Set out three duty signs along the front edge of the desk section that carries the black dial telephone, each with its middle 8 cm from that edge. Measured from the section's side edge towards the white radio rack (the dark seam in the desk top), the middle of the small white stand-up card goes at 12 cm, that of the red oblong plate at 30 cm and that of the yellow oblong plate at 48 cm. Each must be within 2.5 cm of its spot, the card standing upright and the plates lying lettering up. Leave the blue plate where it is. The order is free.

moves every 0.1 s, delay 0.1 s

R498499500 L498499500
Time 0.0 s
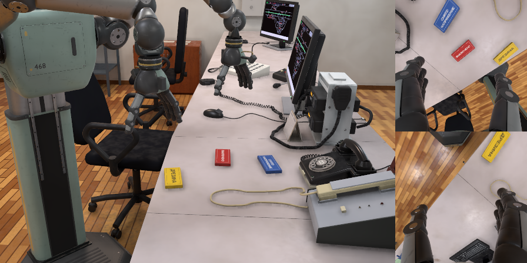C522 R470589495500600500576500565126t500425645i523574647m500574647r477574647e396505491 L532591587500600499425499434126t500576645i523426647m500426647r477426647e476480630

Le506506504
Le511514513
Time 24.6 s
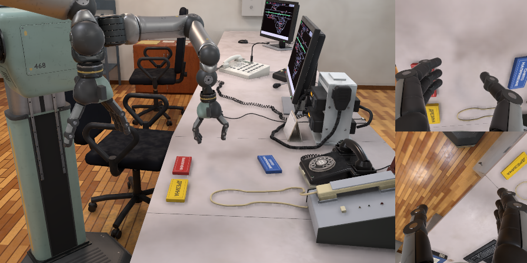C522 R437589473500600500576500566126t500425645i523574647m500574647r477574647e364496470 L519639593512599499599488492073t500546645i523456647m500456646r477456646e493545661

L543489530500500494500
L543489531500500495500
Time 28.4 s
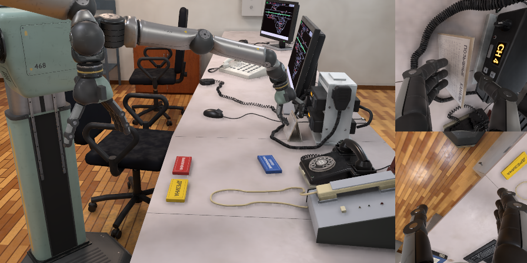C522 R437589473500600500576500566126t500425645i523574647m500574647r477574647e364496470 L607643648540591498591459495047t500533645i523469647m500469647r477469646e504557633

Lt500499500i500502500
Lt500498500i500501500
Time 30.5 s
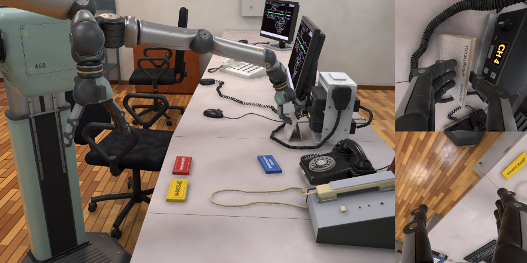C522 R437589473500600500576500566126t500425645i523574647m500574647r477574647e364496470 L607643648541591498591459495018t500518644i523484646m500483646r477483646e503557634

L492489500i500505499m500507498r500505499
L489482501t500491497i500505499m500507498r500505499
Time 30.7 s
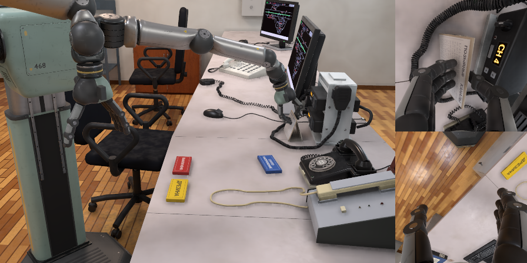C522 R437589473500600500576500566126t500425645i523574647m500574647r477574647e364496470 L606642648541591498591459495016t500517644i523484646m500484646r477483646e503554638

L486476501i500505499m500507498r500505499
L485477500t500493498i500505499r500505499
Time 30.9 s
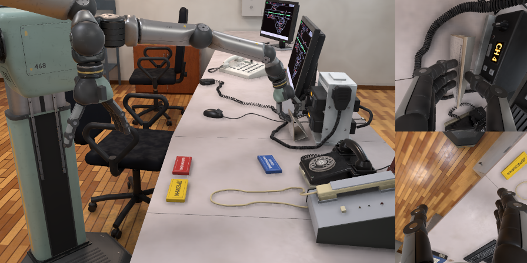C522 R437589473499600500576500566126t500425645i523574647m500574647r477574647e364496470 L605637649541591498591459495012t500515643i523486646m500486646r477485646e501549645

L488481499
L492488499
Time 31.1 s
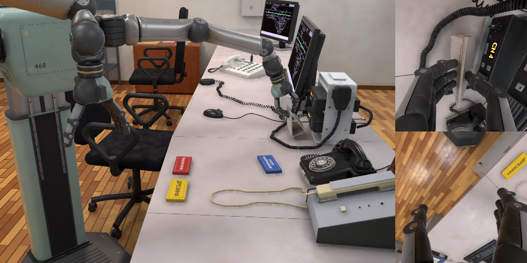C522 R437589474500600500576500566126t500425645i523574647m500574647r477574647e364496470 L602632649541591498591459495011t500515644i523486646m500486646r477486646e498546651

L496494499t500492497m500506499
Lt500491497i500505499
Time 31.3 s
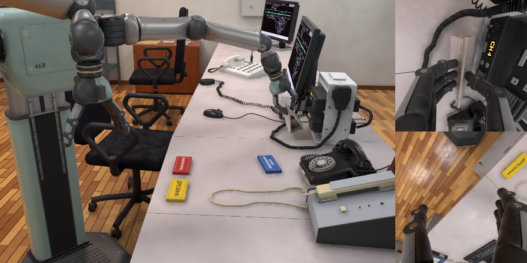C522 R437589473500600500576500566126t500425645i523574647m500574647r477574647e364496470 L601631648541591498591459495011t500515644i523487646m500486646r477486646e498546652

hold
hold
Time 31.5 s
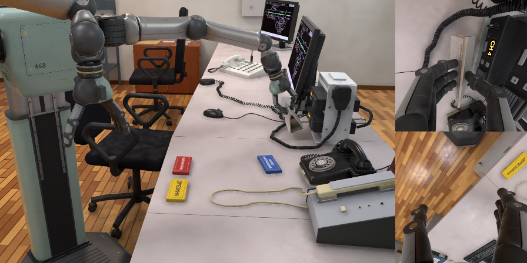C522 R437589473499600500576500566126t500425645i523574647m500574647r477574647e364496470 L601631648541591498591459495011t500515644i523487646m500486647r477486646e498546652

Li500506498m500507498r500506499
L498498501
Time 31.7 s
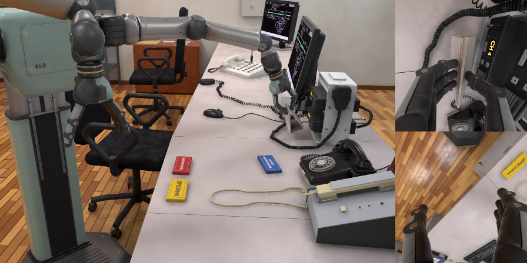C522 R437589473500600500576500566126t500425645i523574647m500574647r477574647e364496470 L601631648541591498591459495011t500515644i523487646m500486647r477486646e498546652

L499498501
hold
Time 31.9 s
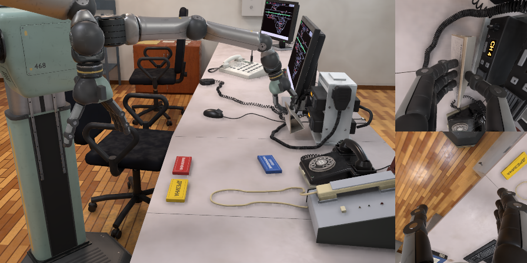C522 R437589473500600500576500566126t500425645i523574647m500574647r477574647e364496470 L601631649541591498591459495011t500515644i523487646m500487647r477486647e498546651

hold
hold
L488499497500500501500
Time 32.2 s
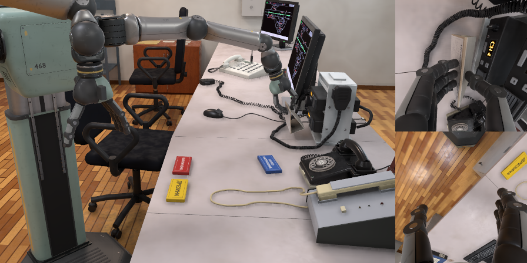C522 R437589473500600500576500566126t500425645i523574647m500574647r477574647e364496470 L601631649541591498591459495011t500515644i523487646m500487647r477486647e498546651

L477500494500500503500
L464499490500500504500
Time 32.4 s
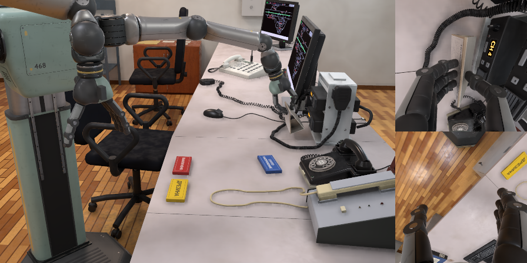C522 R437589473500600500576500566126t500425645i523574647m500574647r477574647e364496470 L598631648540592498592460495011t500515644i523487646m500487647r477486647e496545656

L454499486500500505500
L449500485500501505500
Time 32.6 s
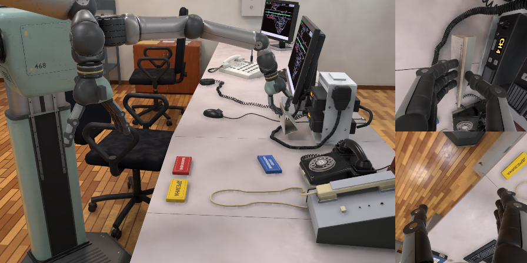C522 R437589473500600500576500566126t500425645i523574647m500574647r477574647e364496470 L590631646537593498593463495011t500515644i523487646m500487647r477486647e490546664

L448500484500501506500
L447500484500500506500e481508520
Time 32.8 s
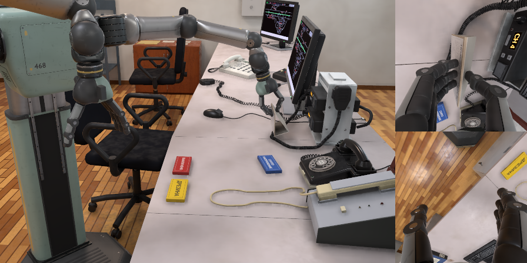C522 R437589474500600500576500566126t500425645i523574647m500574647r477574647e364496470 L582631643535594499594465494011t500515644i523487646m500487647r477486647e488546667

L447501483500500506500
L447501483499500507500
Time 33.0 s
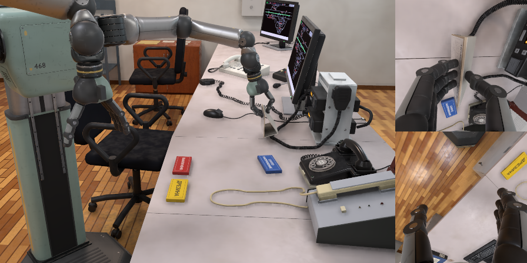C522 R437589473500600500576500566126t500425645i523574647m500574647r477574647e364497470 L567631639530595499595470494011t500515644i523487646m500487647r477486647e480549675

L447500484500500507500
L447500484500501507500
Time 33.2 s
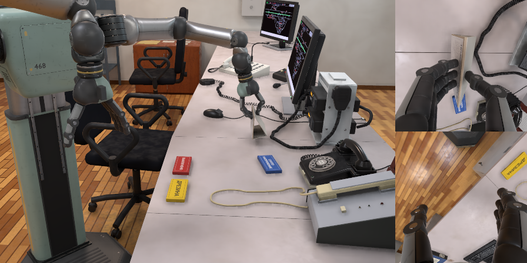C522 R437589473500600500576500566126t500425645i523574647m500574647r477574647e364496470 L556632636526597499597474494011t500515644i523487646m500487647r477486647e477549678

L447500485500501507500e489493510
L448500485500500506500e492485508
